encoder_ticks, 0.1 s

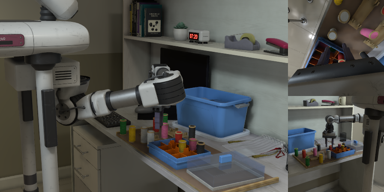R joints 53 104 -83 122 -75 88 -66, 639 69 112, 1 0 -100, 70 71 1, 40. Torso joints 524. Base. Camera -170 -1272 579, 47 86 -22, 88 -48 1
2650,3234,1103,3431,1198,3048,1298,40,524,0,0,2048

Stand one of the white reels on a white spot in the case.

2636,3238,1104,3469,1200,3037,1349,40,524,0,0,2048
